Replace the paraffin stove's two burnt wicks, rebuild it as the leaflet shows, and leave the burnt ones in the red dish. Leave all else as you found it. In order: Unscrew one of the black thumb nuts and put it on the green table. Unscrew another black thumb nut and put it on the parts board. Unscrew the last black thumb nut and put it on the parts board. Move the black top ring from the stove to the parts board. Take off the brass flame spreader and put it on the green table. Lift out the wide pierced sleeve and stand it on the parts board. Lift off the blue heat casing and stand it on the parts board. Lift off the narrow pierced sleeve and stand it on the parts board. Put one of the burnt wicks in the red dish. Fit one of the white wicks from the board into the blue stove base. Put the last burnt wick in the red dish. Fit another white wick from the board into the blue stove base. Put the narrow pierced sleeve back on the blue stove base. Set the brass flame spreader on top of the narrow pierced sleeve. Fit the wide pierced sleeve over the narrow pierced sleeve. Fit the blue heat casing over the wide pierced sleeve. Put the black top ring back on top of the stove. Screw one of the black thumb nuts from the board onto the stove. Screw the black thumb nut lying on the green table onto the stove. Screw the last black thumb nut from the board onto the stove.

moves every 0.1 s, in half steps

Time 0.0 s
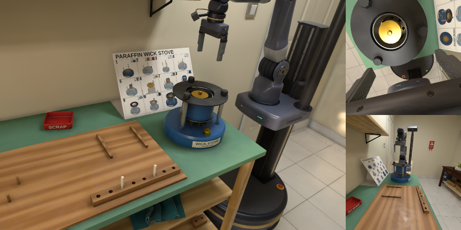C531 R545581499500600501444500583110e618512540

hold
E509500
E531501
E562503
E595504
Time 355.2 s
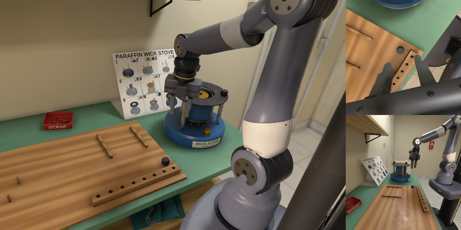C531 R517616432500600500599500488040e559511374

R467582464500444500500
R473592472499448502500
R482598481499450502500
R489598488500456500500
R493590493500462500500
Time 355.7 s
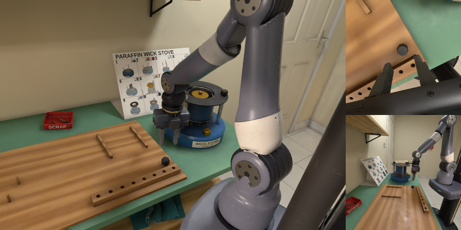C531 R511642426501600500594499535040e546515387

R498568496501474503500
R501546498501484503500
R502520501500492500500
hold
hold
hold
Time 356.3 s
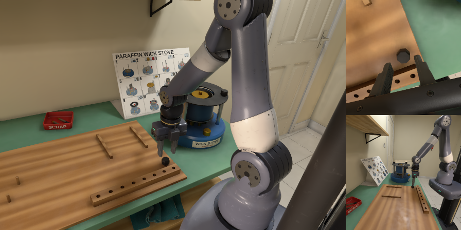C531 R511650426500600500589500545040e540519394

hold
R500504500500506500500
R500510500500514500500
R502518501500522500500
R503522499500526500500
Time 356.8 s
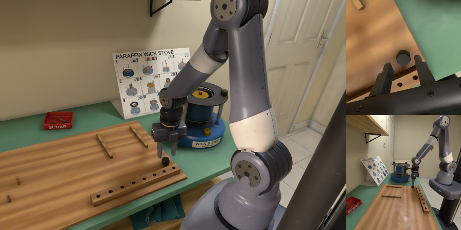C531 R511653426500600500594500534040e538520396

R500526500502522501500
R500530500502514501500
R501534498500508500500
R503532499
R502520501
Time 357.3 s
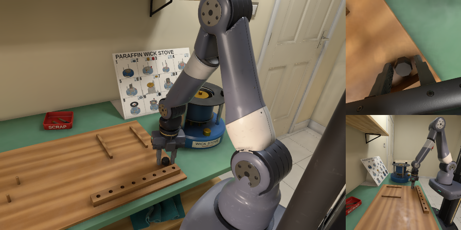C531 R511662426500600500597500525040e533524402

hold
hold
R501498498500500500481
hold
hold
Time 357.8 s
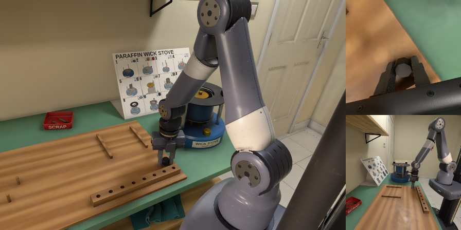C531 R511662426500600500597500525029e532524402

hold
hold
R500500500500500500492
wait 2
R502480501500498500500
R502456501500494500500
R503430499500482500500
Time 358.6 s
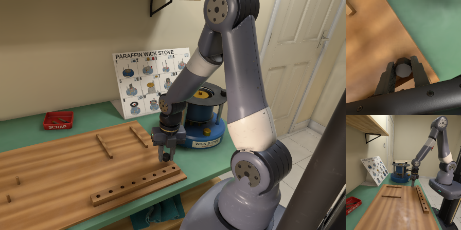C531 R511655426500600500596500528028e535522399

R503412499500468500500
R502400504500460500500
R503398507500456500500
R504400512500452500500
R507398519500446500500
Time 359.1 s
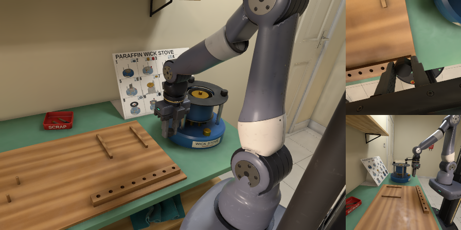C531 R511628428500600501576500565028e551513382

R510404525498444499500
R511410534498444499500
R513422549500444500500
R519436563501442498500
R524460576501442498500
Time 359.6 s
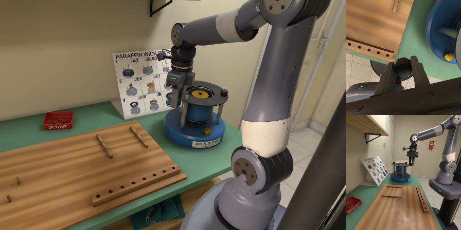C531 R515607441500600500531500595028e558511377

R524480583500442500500
R524494583500440500500
R524500576503442499500
R521502569503444499500
R517504557503452499500
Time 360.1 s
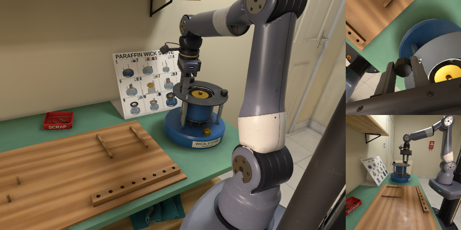C531 R521606462500600499478501597028e554514390

R514508545500472500500
R512510537
R506506520
hold
R501498498503500499500
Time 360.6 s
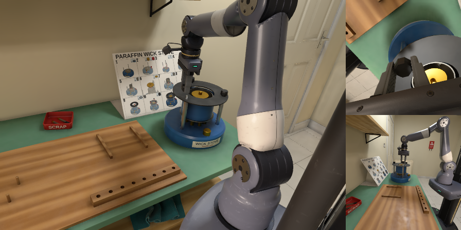C531 R523607468500600499470500595028e553516396

hold
hold
R501500498
R503504499
R506506499
R507508500
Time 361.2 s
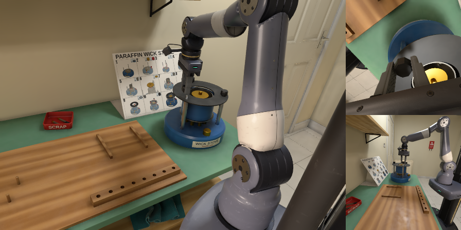C531 R524608468500600500470500595028e553516396

R507508500
R507508500
R507508500
R506510499
R503510499
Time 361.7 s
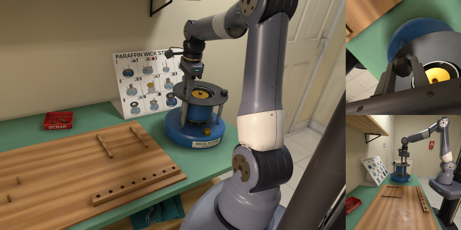C531 R525611468500600500470500595028e553517397

R503510499
R503510499
R501510498
R500510500
R500510500
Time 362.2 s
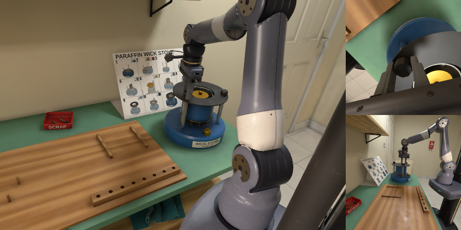C531 R526614468500600500470500595028e553517398

R501508498
hold
hold
R500504500500514500500
R501502498500532500500
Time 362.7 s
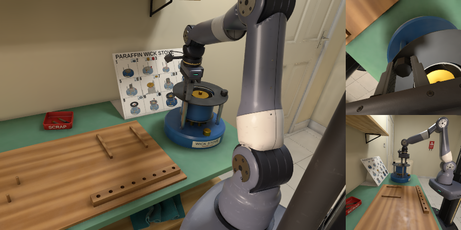C531 R526614468500600500478500597028e553517398

R501500498500548500500
R501500498499562502500
R501500498499580502500
R501500498500594500500
R501500498500600500500
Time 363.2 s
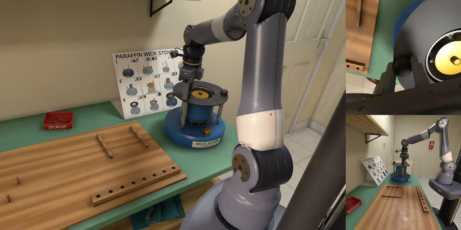C531 R526615468500600500548500588028e553517398

R501500498499602502500
R501500498500600500500
R501500498500602500500
R501500498499600502500
R501500498499600502500
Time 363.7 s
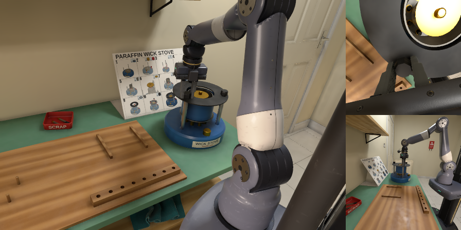C531 R526615468500600500599500511028e553517398

R500500500499600502500
R500500500499602502500
R500500500499602502500
R500500500502602501500
R500502500502602501500
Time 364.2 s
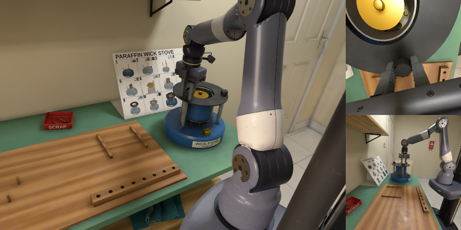C531 R526615468501600500565500424028e553517398

R500502500500602500500
R500502500499600502500
R500502500502600501500
R500502500500602500500
R500502500500600500500
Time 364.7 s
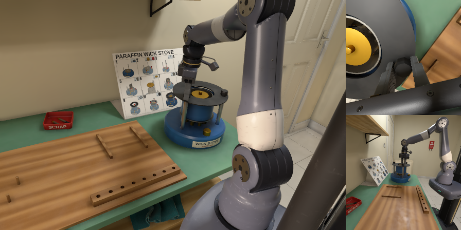C531 R526615468500600500476500403028e553517398

R500502500500602500500
R500502500500596500500
R500502500500566500500
R500502500500534500512
R500502500500514500500
